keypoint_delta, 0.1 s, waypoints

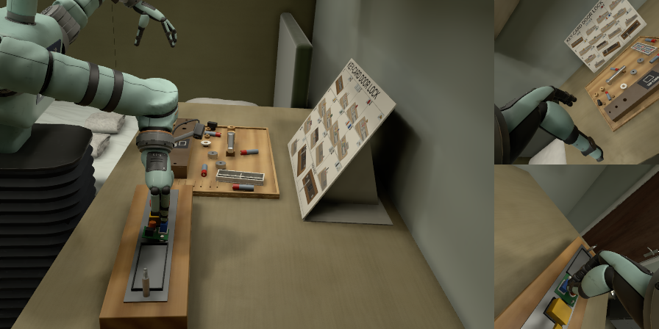R -125 424 695, 1 100 0, 9 0 -100, 0, tips 12 34 104, 15 41 105, 6 37 57. L -248 243 1331, 0 100 0, -99 0 -12, 81, tips 13 10 103, 18 -89 104, 3 -90 105. Base. Camera 1327, 2 41 91, 100 -5 0

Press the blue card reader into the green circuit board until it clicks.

R502500499497500507498501498t502516494i501487494m500500500 L502499499498500499498501499 B500500500
